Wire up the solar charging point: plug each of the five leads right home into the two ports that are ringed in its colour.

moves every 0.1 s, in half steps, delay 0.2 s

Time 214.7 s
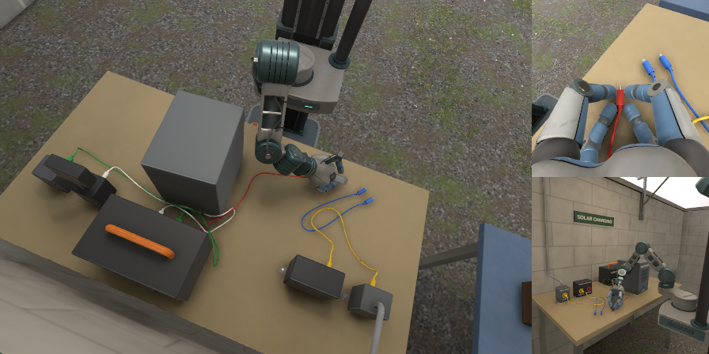C565 R582723358576564513467554423023t500478657i522500657m500520657r480500657e518627384

Rt500504501i495500500m500499502r502500502
R500510498r501500502
Rt500505500i495500500m500504502r496500502
Rt500506500i495500500
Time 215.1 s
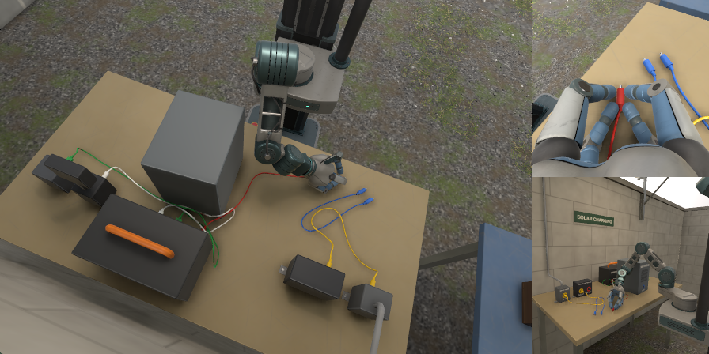C565 R581724358576564512467554423016t500481658i519500657m500516656r485500656e518627384

Rt500506499i495500500
Rt500505500i495500500m500506502
Rt500505500i495500500
Rt500505500i495500500
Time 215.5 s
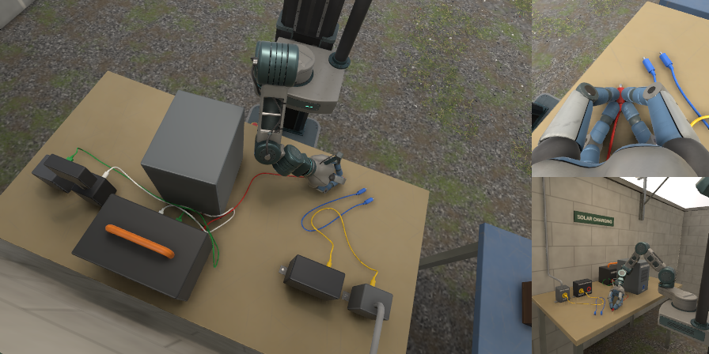C565 R581724358576564512467554423010t500487657i514500657m500516655r485500655e518627384

Rt500506500i495500500
Rt500506499i494500499
Rt500507499i493500499
Rt500508498i491500498
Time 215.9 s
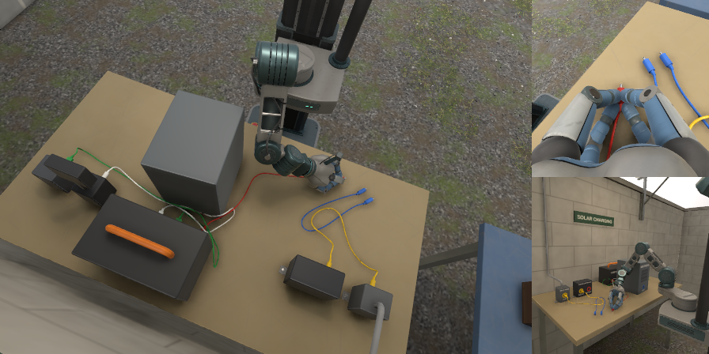C565 R581724358576564512467554423007t500490659i512500659m500516655r485500655e518627384

hold
Ri492500496m500502502r499500501
Rt500510495i486500493m500497500r504500499
Rt500511494i486500492m500496499r505500499
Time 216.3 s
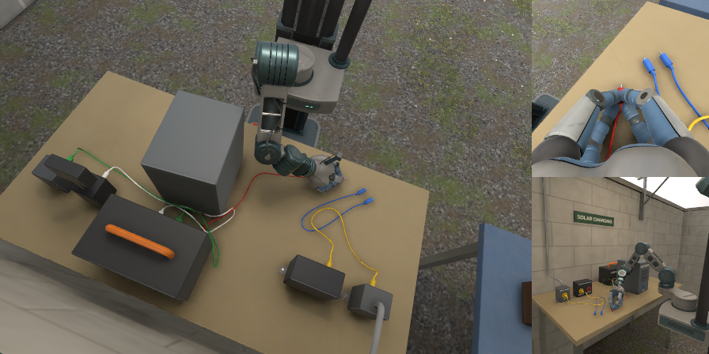C565 R581724358576564512467554423005t500491660i511500660m500515655r485500655e518627384

hold
R500504500i486500493
R500498502i486500493
R500492502r504500498
R500484500
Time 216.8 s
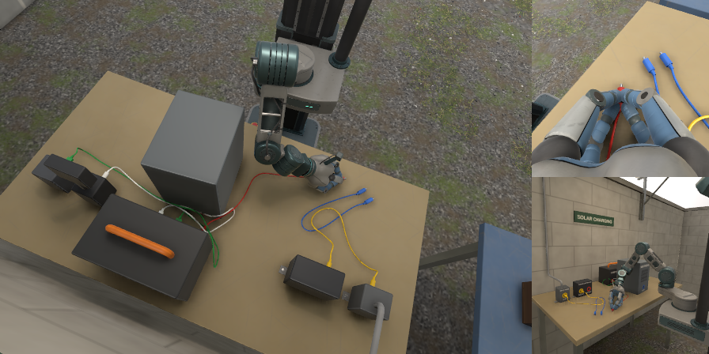C565 R581724358576564512467554423004t500492660i511500660m500515655r486500656e518627384

R500478500t500511494i485500492m500496498r505500497
R500472500t500509495i488500494m500499499r502500499
R500466500
R500462500
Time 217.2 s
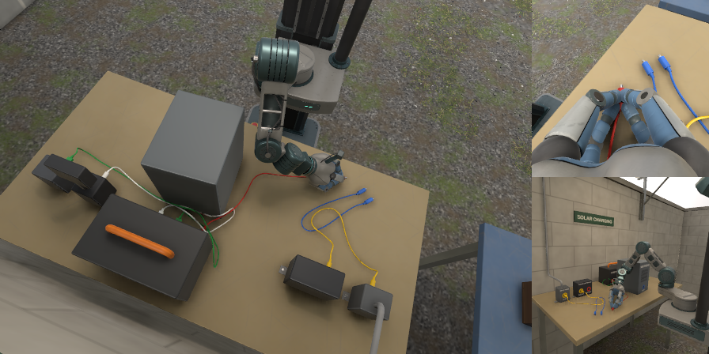C565 R581719358576564512467554423005t500492660i511500660m500516656r486500656e518625386

R500468500i487500494m500497500r503500499
Rt500510495i486500493m500496499r504500498
Rt500511494i485500492m500495498r506500497
Rt500512494i483500491m500494497r507500497
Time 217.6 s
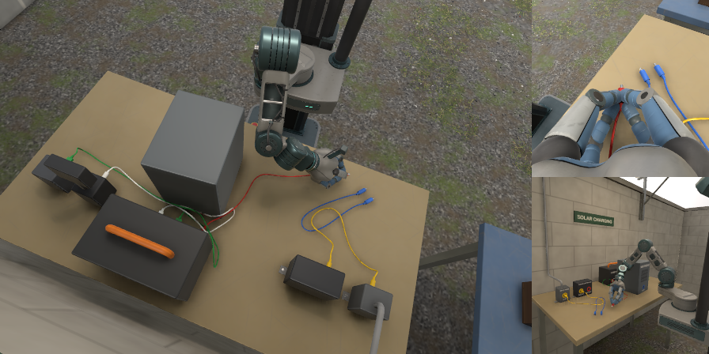C565 R581713358576564512467554423005t500492660i511500660m500516656r485500656e518621390

Rt500510496i487500494m500498499r503500499
R493500487499506502500t500509496i488500494r502500499
R477500466495514505500
R462498445492526510500r503500499
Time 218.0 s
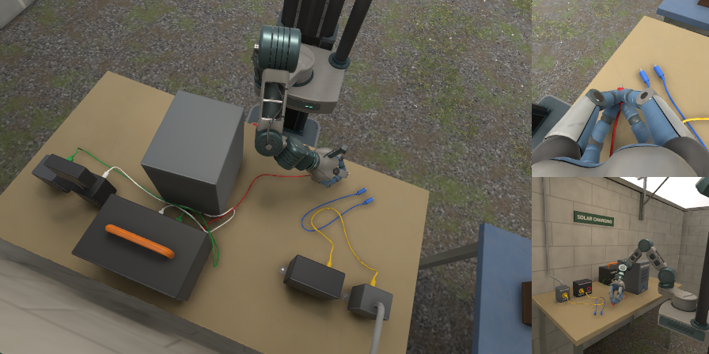C565 R581713357576564512466554423004t500492660i511500660m500515656r486500656e518621390

R451496425489536513500
R451492417487544513500
R453486419485550514500t500510495i486500493m500497499r504500498
R460482429484552512500t500511494i485500492m500495498r506500497
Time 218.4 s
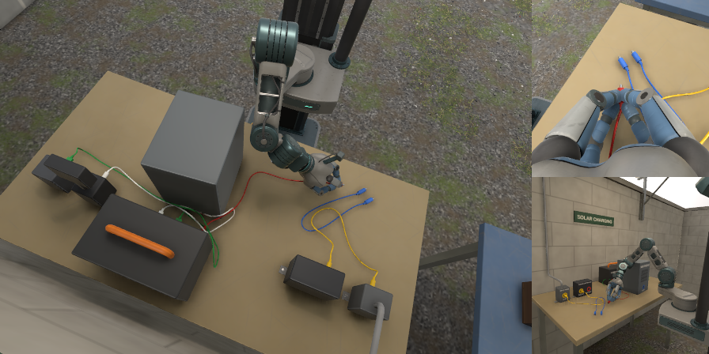C565 R573713343571570492446546429005t500492660i511500660m500516656r485500656e517618395

R466480438484552510500t500512493i483500491m500494497
R470480445485552508500t500513493i482500490m500493496r508500496
R475480455487552505500t500514493i481500490m500492496r509500496
R476482463488554501500i480500489m500492496r509500495
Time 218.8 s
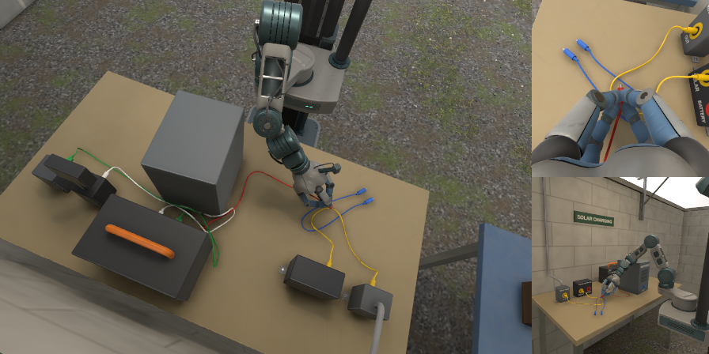C565 R564709328556573460420534451004t500492660i511500660m500515656r486500656e520612403

R477488466487554499500i481500490r508500496e534486529
R476494469489554498500t500510494i485500492m500497498r504500498e537490518
R476500471491554496500
R480506470492556494500
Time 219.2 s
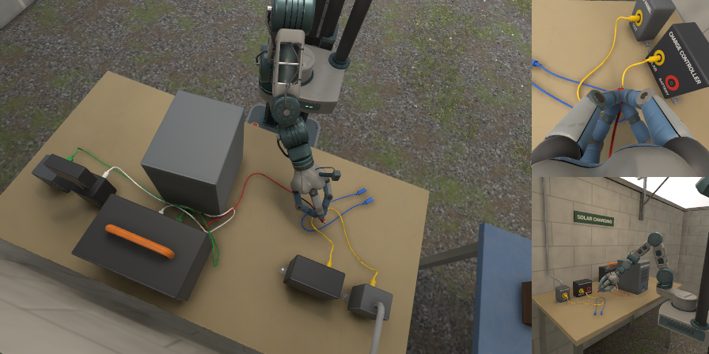C565 R558706319535568436407531483003t500493660i511500660m500514655r487500656e527609409

R482514469492556494500t500511494i484500492m500495498r505500497
R486518466492554494500t500512494i483500491m500494498r507500497
R489518464492554494500t500513493i482500490m500493497r508500496
R496520460495556495500t500512494i483500491m500494497r507500497
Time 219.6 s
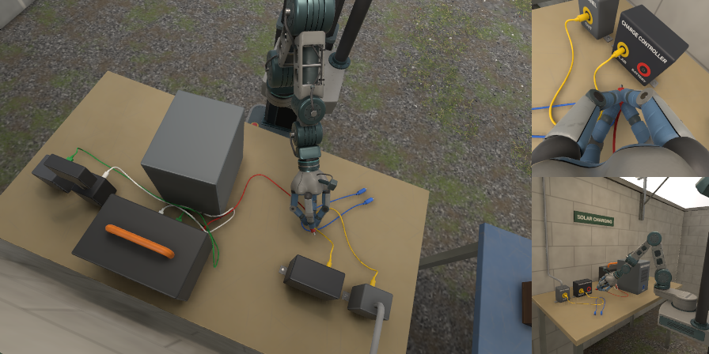C565 R552708311509563423409536519004t500492660i511500660m500515655r486500656e541609403

R504520458493556496500t500511495i485500492m500496498r504500498
R510516458491550498500
R514510464492544500500
R514508472494534499500
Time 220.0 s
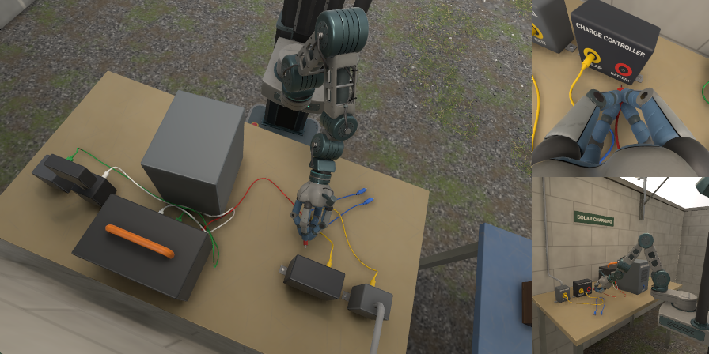C565 R550712302481560422424542550003t500492660i511500660m500515656r486500656e561615391

R514506480496524499500
R510502489498516500500
Rt500510495i486500493m500497499r504500498
R502500500t500509495i487500494m500499499r503500499
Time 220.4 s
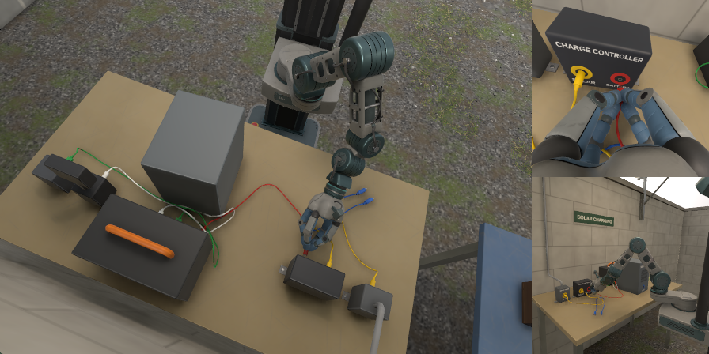C565 R552713297464557426438545564003t500493660i511500660m500515656r486500656e571621386

hold
Rm500498499
Rt500510495i486500493m500497499
Rt500511494i485500492m500496498r505500497
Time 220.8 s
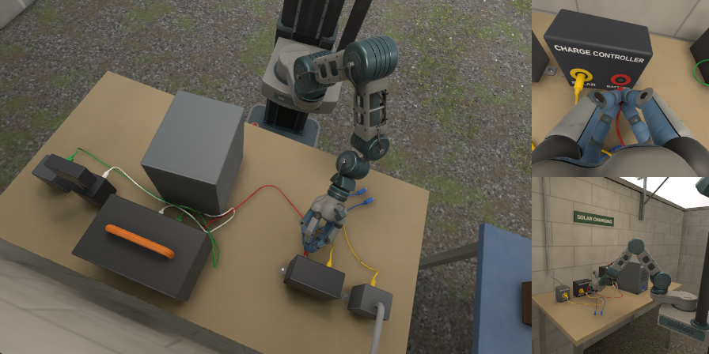C565 R553713297463557427439544565004t500492660i511500661m500516656r486500656e572621386

Ri484500492m500496499
Rt500512494i483500491m500496498r506500497
Rt500513493i481500490m500495498r507500497
R500502498509502496500t500510493i481500489m500495497r508500496
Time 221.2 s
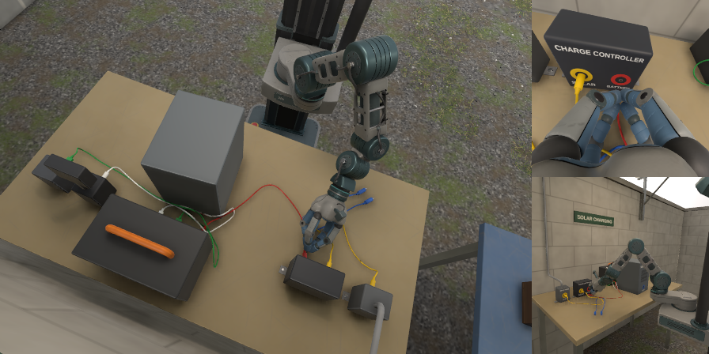C565 R553713297463557426438544565001t500493660i511500661m500512655r487500655e572621386

R497502497518504491500t500505496i490500494m500503501r501500500
R495500495526504489500t500504496r499500500
R497500495530502489500i491500495
R498500492530502487500i491500495m500501501r501500500
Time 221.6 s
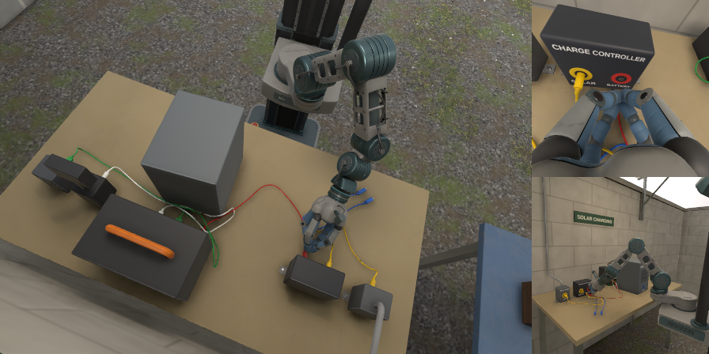C565 R552713296464565433442540570002t500492659i511500660m500512654r487500656e569620387

R496500493530504487500t500505497
R498502492530504487500i492500495
R498502492530504489500t500504497
R497502495524502490500r501500499
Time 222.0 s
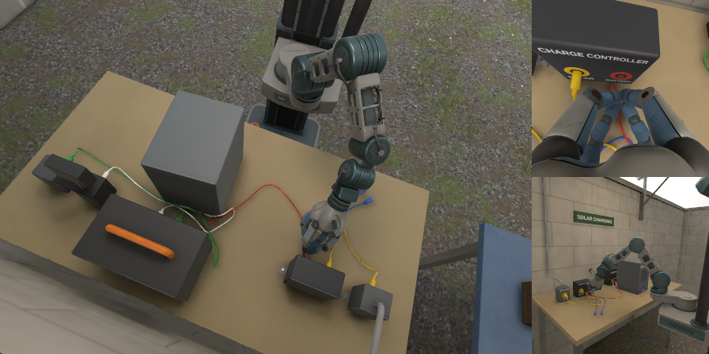C565 R552714295469581450447529579004t500491658i511500660m500514656r486500656e564620384

R500500498515500492500i492500496
R498498500507500496500t500501500i498500499m500499502r502500502
Rr501500502
Rt500501499m500498501r502500501
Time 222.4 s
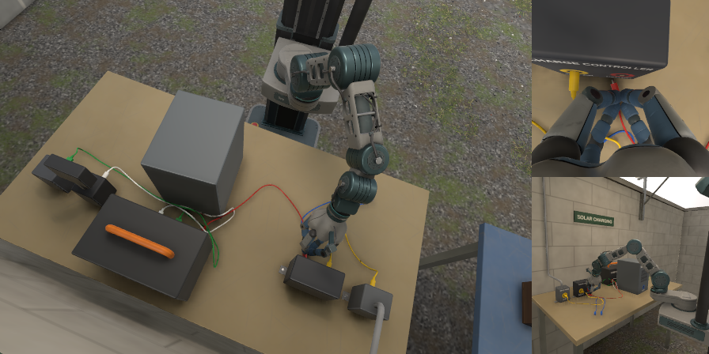C565 R552714295474589463449520584004t500491658i511500659m500514656r486500656e562623381

Rm500496501r505500500
R500500502498500500500t500492499i507500499m500502500r498500500
R501498506490494500500t500485499i514500499m500509500r491500500
R505494511480488501500r491500499
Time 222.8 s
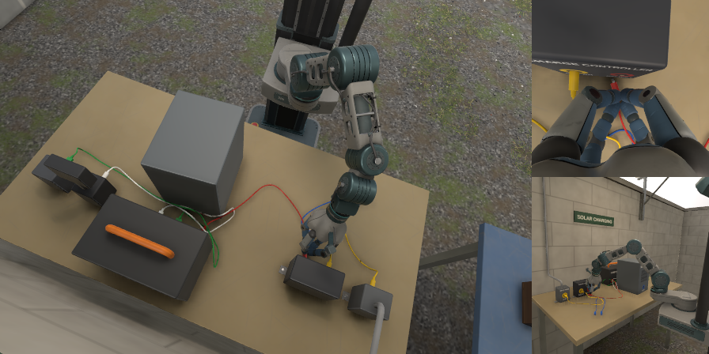C565 R552714295474589463449520584005t500488658i513500659m500513658r487500658e561623381

R499494521471482499500t500492500i508500499
R496498528464478496500t500498500i502500499
R493502529459476493500t500501500
R492504527461474493500i499500500
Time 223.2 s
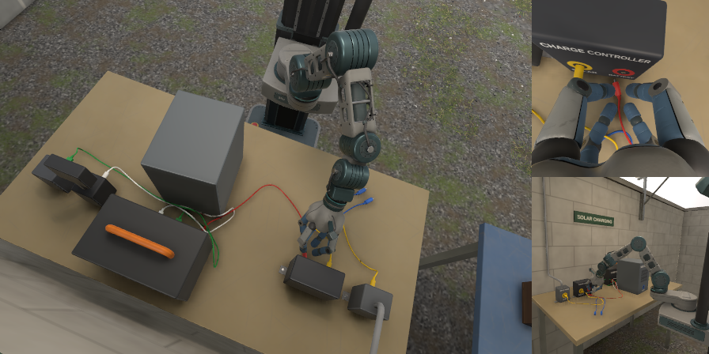C565 R552713298481580443440536571027t500475657i525500658m500521658r479500657e558616390

R494504524466478494500i499500500
R495504520470482495500t500501500
R497506515479486497500i499500500
R497506511485492499500i499500500
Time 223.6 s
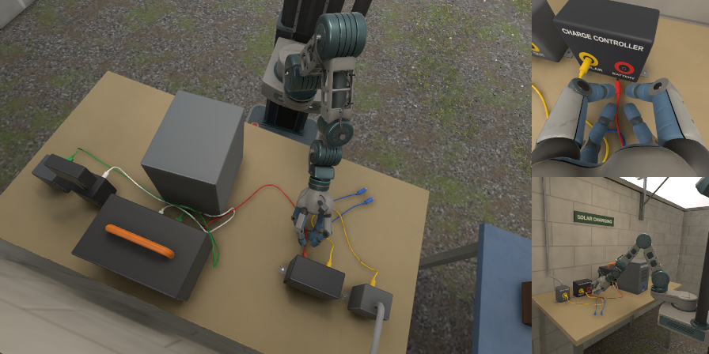C565 R551714303495563422432555549026t500477657i524500658m500522658r478500657e551613393

R499504506492496500500i499500500
Rt500501500i499500500
Ri499500500
hold
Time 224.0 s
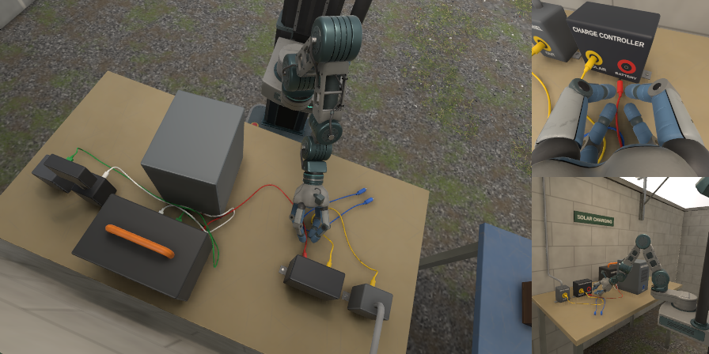C565 R551714304498557418430558542025t500478657i523500658m500522658r478500657e550614392

R500500498
R499506488500498500500
R498514476
R498522466502498500500
R499524463
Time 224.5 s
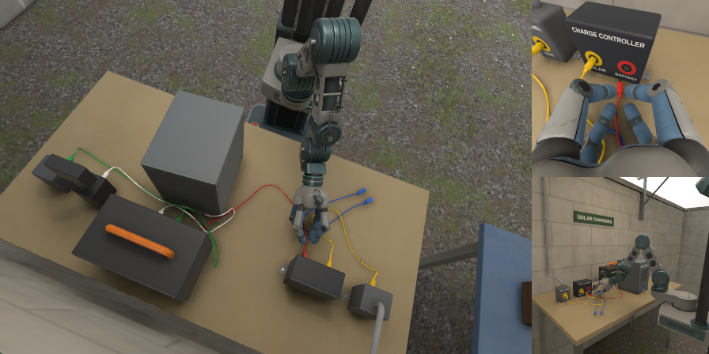C565 R551716302499557418430558541025t500478657i522500658m500522658r478500657e549615390

R498522467500498500500
R501520477
R499518488
R499518496
